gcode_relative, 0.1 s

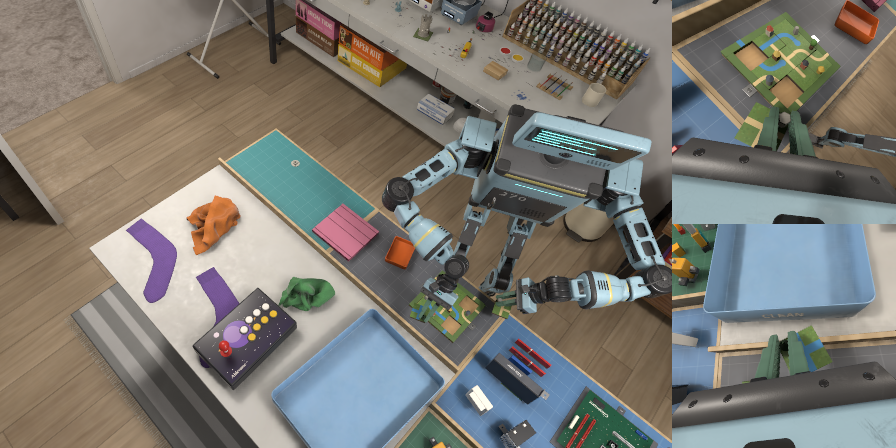R 618 -251 136, 62 -23 -75, -34 -94 0, 12. L 456 -4 107, 6 -66 -75, -99 -14 4, 15. Base. Camera 1351 -415 1624, -55 -13 -83, -31 95 5

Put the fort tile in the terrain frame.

T1 G91 G1 X0.0 Y0.0 Z0.0 A0.0 B0.0 C0.0 S0.0
T2 G91 G1 X-4.5 Y-17.6 Z-2.8 A0.9 B0.5 C-3.5 S0.4
